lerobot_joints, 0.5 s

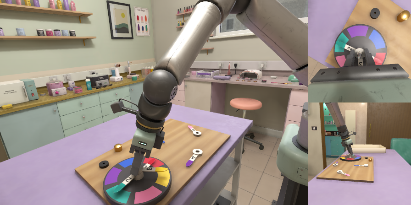R joints -99 -41 -128 112 -67 38 65, 440 -374 61, 20 -27 -94, -80 -59 0, 28. Torso joints 514. Camera 673 -68 351, -69 -66 -30, -68 73 -6
{"j1.pos": -98.7, "j2.pos": -40.7, "j3.pos": -128.2, "j4.pos": 111.9, "j5.pos": -66.9, "j6.pos": 37.6, "j7.pos": 65.3, "grip.pos": 25, "t1.pos": 513.6}

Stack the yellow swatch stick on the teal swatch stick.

{"j1.pos": -98.7, "j2.pos": -40.8, "j3.pos": -128.2, "j4.pos": 111.9, "j5.pos": -66.8, "j6.pos": 37.7, "j7.pos": 65.2, "grip.pos": 40, "t1.pos": 513.5}
